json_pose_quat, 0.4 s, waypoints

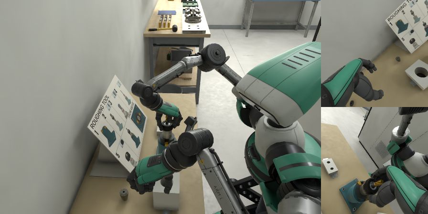R 451 -95 1048, 1 0 -100, -90 -44 -1, 40, tips 12 18 124, 25 74 126, 7 71 125, -10 43 56, -22 42 51. L 470 258 1116, 0 0 -100, -99 11 0, 61, tips 15 -9 124, 24 -84 125, 7 -85 125, -10 -40 66, -21 -39 59. Base. Camera 403 663 1652, 8 -83 -56, -100 -9 -2
{"right": {"position": [0.451, -0.095, 1.048], "rotation": [0.002, -0.849, 0.528, -0.002], "gripper": 0.040, "thumb": [0.012, 0.018, 0.124], "index": [0.025, 0.074, 0.126], "middle": [0.007, 0.071, 0.125], "ring": [-0.010, 0.043, 0.056], "little": [-0.022, 0.042, 0.051]}, "left": {"position": [0.470, 0.258, 1.116], "rotation": [0.001, -0.668, 0.744, 0.002], "gripper": 0.061, "thumb": [0.015, -0.009, 0.124], "index": [0.024, -0.084, 0.125], "middle": [0.007, -0.085, 0.125], "ring": [-0.010, -0.040, 0.066], "little": [-0.021, -0.039, 0.059]}, "base": [0.000, 0.000, 0.000]}

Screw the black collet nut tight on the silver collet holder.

{"right": {"position": [0.452, -0.099, 1.051], "rotation": [0.002, -0.848, 0.530, -0.002], "gripper": 0.042, "thumb": [0.012, 0.016, 0.124], "index": [0.024, 0.076, 0.126], "middle": [0.007, 0.073, 0.125], "little": [-0.021, 0.041, 0.051]}, "left": {"position": [0.471, 0.256, 1.116], "rotation": [0.001, -0.668, 0.744, 0.003], "thumb": [0.016, -0.009, 0.124]}, "base": [0.000, 0.000, -0.001]}
